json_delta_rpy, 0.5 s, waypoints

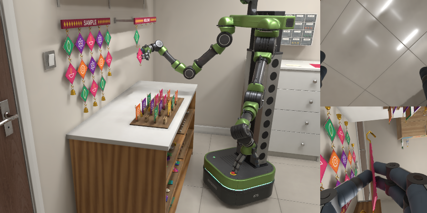R 696 -401 1098, 56 79 -26, -81 58 0, 0, tips 0 -9 144, 12 7 146, -12 5 146. L 442 593 634, 0 0 -100, -100 0 0, 126, tips 0 75 145, 12 -74 147, -12 -74 147. Base. Camera 1370 1629 1423, -36 -88 -32, -93 37 1

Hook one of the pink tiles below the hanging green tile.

{"right": {"position": {"x": 19.1, "y": -10.9, "z": -5.7}, "rotation": {"roll": -0.7, "pitch": -3.0, "yaw": 6.5}, "thumb": {"thumb_x": 0.0, "thumb_y": 10.6, "thumb_z": -4.1}, "index": {"index_x": 0.0, "index_y": -7.5, "index_z": -3.2}, "middle": {"middle_x": 0.0, "middle_y": -8.9, "middle_z": -4.0}}, "left": {"position": {"x": 0.0, "y": -0.1, "z": 0.0}, "rotation": {"roll": 0.0, "pitch": -0.1, "yaw": 0.0}}, "base": {"forward": -0.1, "left": 0.1, "turn_left": 0.0}}
